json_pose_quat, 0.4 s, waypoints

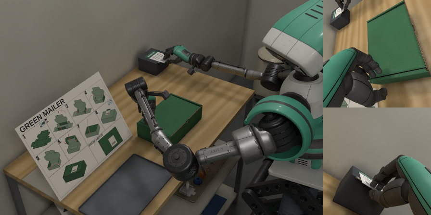R 785 -347 880, 78 -1 -62, 62 0 78, 3, tips 15 37 125, 21 55 125, 4 56 125, -12 52 122, -28 53 109. L 558 142 932, -2 9 -100, -30 95 9, 30, tips 15 -25 124, 21 -69 125, 4 -69 125, -12 -70 122, -28 -72 109. Base. Camera -186 1189 1954, 44 -67 -60, -84 -54 -1
{"right": {"position": [0.785, -0.347, 0.880], "rotation": [0.311, 0.637, 0.636, 0.304], "gripper": 0.003, "thumb": [0.015, 0.037, 0.125], "index": [0.021, 0.055, 0.125], "middle": [0.004, 0.056, 0.125], "ring": [-0.012, 0.052, 0.122], "little": [-0.028, 0.053, 0.109]}, "left": {"position": [0.558, 0.142, 0.932], "rotation": [0.004, 0.154, -0.987, -0.047], "gripper": 0.030, "thumb": [0.015, -0.025, 0.124], "index": [0.021, -0.069, 0.125], "middle": [0.004, -0.069, 0.125], "ring": [-0.012, -0.070, 0.122], "little": [-0.028, -0.072, 0.109]}, "base": [0.000, 0.000, 0.000]}

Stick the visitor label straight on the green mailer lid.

{"right": {"position": [0.786, -0.348, 0.879], "rotation": [0.310, 0.638, 0.636, 0.303], "gripper": 0.000, "thumb": [0.016, 0.050, 0.121], "index": [0.021, 0.049, 0.123], "middle": [0.004, 0.051, 0.123], "ring": [-0.012, 0.050, 0.121], "little": [-0.028, 0.052, 0.109]}, "left": {"thumb": [0.015, -0.024, 0.124], "index": [0.021, -0.069, 0.126], "ring": [-0.012, -0.071, 0.122]}}
